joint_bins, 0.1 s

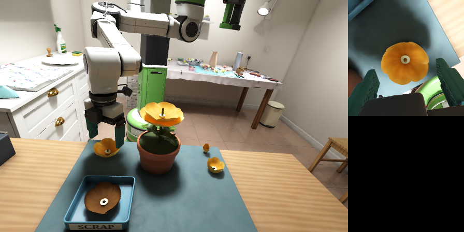R joints 91 90 -106 99 88 -74 55, 689 -425 80, 0 0 -100, -72 -70 0, 87. Torso joints 404. Camera 1136 -459 410, -76 44 -47, 43 89 14

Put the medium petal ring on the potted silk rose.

128 126 126 127 126 129 122 236 128
